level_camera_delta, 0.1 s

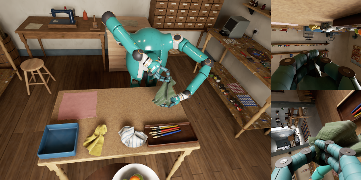R 247 612 761, 83 46 -31, -43 89 18, 0, tips 0 -3 143, 12 6 145, -12 7 146. L 264 893 794, -90 7 -44, 44 0 -90, 0, tips 0 5 146, 12 -3 147, -12 -3 147. Base. Camera 1000, 5 69 72, 100 -7 0

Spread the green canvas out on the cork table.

R500499500500500500500t500514492i500487494m500487493 L500499500500500500500t500477487i500518490m500519490 B500500500
